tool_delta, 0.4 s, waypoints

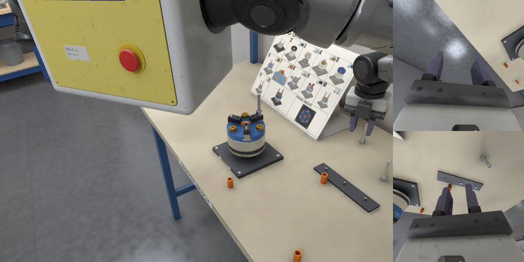R 387 533 704, 0 100 0, 81 0 -59, 30. L -204 469 975, 0 100 0, 88 0 -47, 60. Base. Camera 698, -7 58 82, 99 11 0

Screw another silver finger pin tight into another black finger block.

R509580535500501468500 L500500500 B500500500
